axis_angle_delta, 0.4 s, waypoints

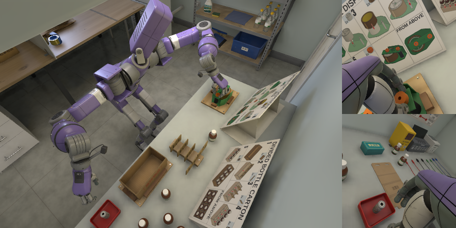R 419 -619 176, 0 0 -100, 57 -82 0, 40, tips 15 20 125, 23 74 125, 6 74 125, -10 40 66. L 544 194 91, 0 1 -100, -100 -6 0, 19, tips 15 -30 124, 24 -63 125, 6 -64 125, -10 -41 57. Base. Camera 794 -569 935, -38 46 -81, 80 60 -3

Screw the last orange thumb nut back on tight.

right position: 0.0 0.0 0.0; rotation: -1.00 0.04 -0.07 0.1; thumb: 0.0 0.0 0.0; index: 0.0 0.0 0.0; middle: 0.0 -0.1 0.0; ring: 0.0 0.0 0.0
left position: 0.1 0.2 0.0; rotation: 0.00 0.01 -1.00 45.6; gripper: 0.3; thumb: 0.0 -1.7 -0.5; index: -0.2 0.8 -0.2; middle: 0.0 0.7 -0.2; ring: 0.0 0.0 0.0
